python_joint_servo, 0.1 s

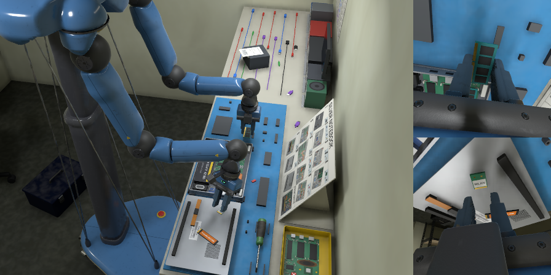R joints -5 12 86 -19 -109 -61, 467 -251 72, -18 -33 -93, 88 -47 0, 26. L joints -6 12 86 0 -98 -85, 511 175 62, 0 1 -100, 100 0 0, 30. Torso joints 810. Base. Camera 624 -1194 1259, -15 73 -67, 98 20 -1
right.servo_j([-0.088, 0.201, 1.496, -0.336, -1.899, -1.067])
right.gripper.move(0.026)
left.servo_j([-0.096, 0.211, 1.505, -0.006, -1.712, -1.479])
left.gripper.move(0.030)
torso.move(0.810)
base.move(0.000, 0.000, 0.000)

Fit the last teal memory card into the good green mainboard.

right.servo_j([-0.088, 0.201, 1.497, -0.335, -1.898, -1.068])
left.servo_j([-0.203, 0.170, 1.555, -0.001, -1.725, -1.372])
left.gripper.move(0.027)
